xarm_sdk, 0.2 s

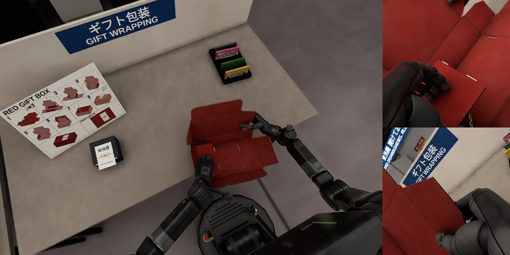R 488 -155 906, 21 98 1, 97 -21 9, 0, tips 16 42 123, 21 56 124, 5 51 124, -12 48 120, -27 52 109. L 374 79 865, 11 -8 -99, -77 63 -14, 59, tips 18 -10 125, 21 -82 126, 3 -85 124, -12 -81 122, -28 -83 109. Base. Camera 233 237 1818, 34 -18 -92, -44 -90 1
right.set_servo_cartesian([488.3, -154.7, 906.0, 82.0, -84.5, 175.9])
right.set_gripper_position(0)
right.move_thumb(16.2, 41.7, 123.5)
right.move_index(21.1, 56.2, 123.9)
right.move_middle(5.1, 50.7, 123.9)
right.move_ring(-11.7, 48.3, 120.1)
right.move_little(-27.0, 52.1, 109.2)
left.set_servo_cartesian([374.3, 78.6, 865.1, -172.0, 0.6, -129.3])
left.set_gripper_position(518)
left.move_thumb(17.8, -10.0, 124.6)
left.move_index(21.0, -82.4, 125.6)
left.move_middle(2.9, -84.8, 123.8)
left.move_ring(-12.2, -80.6, 121.6)
left.move_little(-27.5, -82.8, 108.9)
base.move(0.0, 0.0, 0.0)

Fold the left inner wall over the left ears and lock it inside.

right.set_servo_cartesian([489.0, -152.7, 905.6, 82.4, -84.5, 175.7])
right.move_thumb(10.6, 65.3, 112.1)
right.move_index(20.5, 47.1, 120.6)
right.move_middle(4.9, 36.1, 114.8)
right.move_ring(-11.7, 48.2, 120.0)
right.move_little(-27.1, 52.0, 109.2)
left.set_servo_cartesian([366.7, 86.2, 866.4, -184.4, 0.3, -139.0])
left.move_thumb(15.2, -10.6, 124.6)
left.move_index(20.7, -84.6, 125.5)
left.move_middle(3.9, -84.7, 124.9)
left.move_ring(-12.2, -80.4, 121.6)
left.move_little(-27.5, -82.9, 108.9)
base.move(0.0, 0.1, 0.0)
